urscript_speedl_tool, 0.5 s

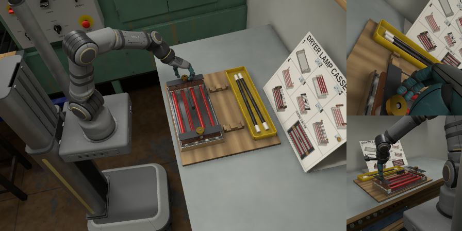R -76 904 931, -1 100 1, 96 1 -26, 35, tips 13 15 104, 20 63 105, 6 63 105. Base. Camera 1009, -11 78 62, 99 13 0

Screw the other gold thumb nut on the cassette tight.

speedl(in_tool([0.000, -0.001, 0.000, 0.00, -0.02, -1.06]), a=5)
rq_move(143)
set_thumb([0.000, 0.000, 0.000])
set_index([0.000, 0.000, 0.000])
set_middle([0.000, 0.000, 0.000])
set_base([0.000, 0.000, 0.000])
